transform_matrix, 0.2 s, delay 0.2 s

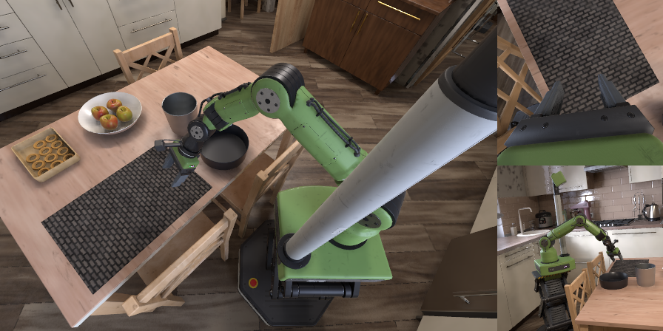R 190 525 864, -21 51 -84, 85 52 10, 66. Camera -185 323 1524, 54 -7 -84, 0 -100 8
matrix: -0.485 0.849 -0.212 0.190 0.689 0.520 0.505 0.525 0.539 0.099 -0.837 0.864; gripper: 0.066

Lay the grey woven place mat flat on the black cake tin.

matrix: -0.212 0.964 -0.163 0.202 0.747 0.267 0.609 0.589 0.630 0.007 -0.776 0.813
